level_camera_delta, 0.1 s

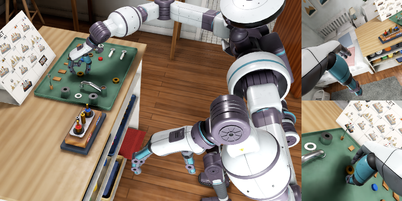R -310 1053 1324, 0 100 1, -99 0 -14, 29, tips 21 24 153, 22 92 154, 8 54 93. L 83 698 488, -1 100 0, 100 1 -6, 119, tips 21 14 152, 30 -130 154, 6 -130 154. Camera 1927, 4 68 73, 100 -6 0

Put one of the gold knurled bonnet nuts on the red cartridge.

R500505499500500500499t500500500i500499500m500500500 L500500500500500500500
